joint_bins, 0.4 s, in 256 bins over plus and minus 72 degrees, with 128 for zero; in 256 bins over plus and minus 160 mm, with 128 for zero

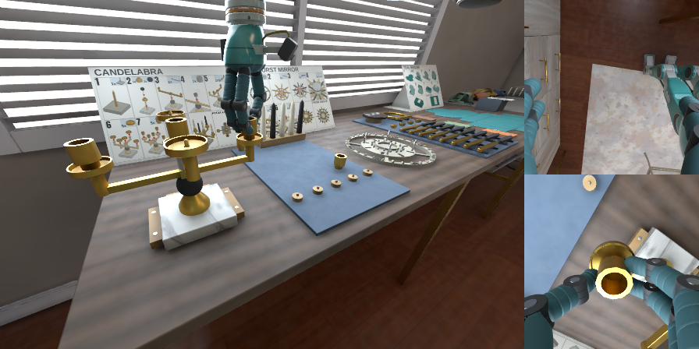R joints 79 62 -55 97 86 -95 -70, 501 -234 178, 0 1 -100, -51 86 1, 21, tips 0 -19 144, 12 20 146, -12 19 146. L joints 88 137 -54 120 -55 102 -77, 221 468 396, 0 0 -100, 0 -100 0, 126, tips 0 75 145, 12 -74 147, -12 -74 147. Torso joints 464. Base. Head -34 30. Camera 182 -50 276, 72 -48 -50, -56 -83 0

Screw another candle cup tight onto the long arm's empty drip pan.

126 128 131 129 126 127 212 13 128 128 128 128 128 128 128 128 128 128 128 128 128 128 128 128 255 128 128 128 128 128 128 128 128 128 128 128 128 128 128 128
